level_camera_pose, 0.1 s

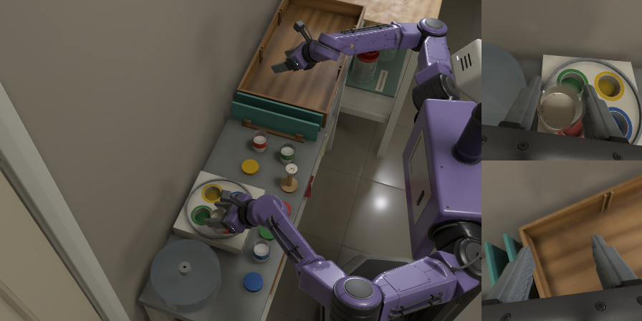R 124 1209 1246, -59 68 43, 59 0 81, 70. L -81 1250 706, -68 64 34, 45 0 89, 49. Camera 1395, -1 82 58, 100 1 0
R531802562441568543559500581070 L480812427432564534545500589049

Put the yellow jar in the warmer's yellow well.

L476813445433564538550500587039
